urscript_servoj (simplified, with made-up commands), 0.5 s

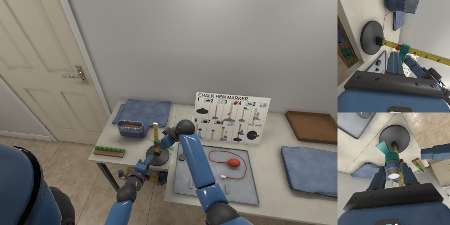R joints -35 28 79 17 -82 -33, 541 188 972, 17 48 -86, -94 35 1, 47. L joints 8 -30 114 32 -17 -125, 453 231 928, 94 -3 -34, 34 -3 94, 0. Torso joints 745. Base. Camera 107 25 1671, 66 21 -72, 30 -95 0
right: servoj([-0.6113, 0.4859, 1.3864, 0.3025, -1.4296, -0.5766])
right: rq_move(128)
left: servoj([0.1334, -0.5168, 1.9846, 0.5539, -0.2948, -2.1800])
left: rq_move(255)
set_torso([0.745])
set_base([0.000, 0.000, 0.0000])

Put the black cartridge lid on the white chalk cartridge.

right: servoj([-0.5322, 0.4852, 1.5505, 0.3625, -1.6376, -0.6767])
right: rq_move(120)
left: servoj([0.1320, -0.5156, 1.9835, 0.5500, -0.2945, -2.1760])
set_base([0.000, 0.000, 0.0002])
